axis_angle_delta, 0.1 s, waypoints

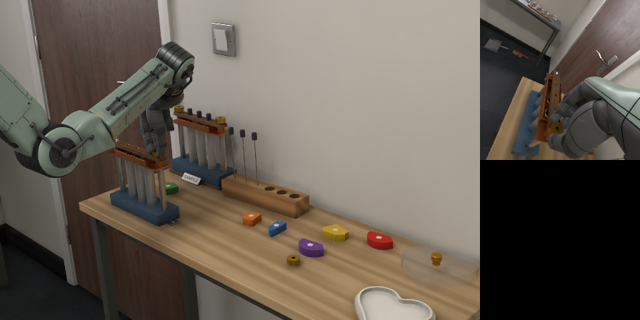R 620 233 195, 0 0 -100, 18 98 0, 18, tips 20 36 148, 31 72 150, 8 74 149, -14 48 76. Base. Camera -97 -1155 749, 53 77 -36, 81 -58 -5

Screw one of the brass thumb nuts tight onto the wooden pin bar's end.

position: 0.1 0.1 0.0; rotation: 0.00 0.01 -1.00 29.8; gripper: 0.1; thumb: 0.3 2.8 -1.0; index: -0.3 -1.5 -0.5; middle: 0.0 -1.3 -0.6; ring: 0.0 0.1 -0.5
base: 0.0 0.0 0.0
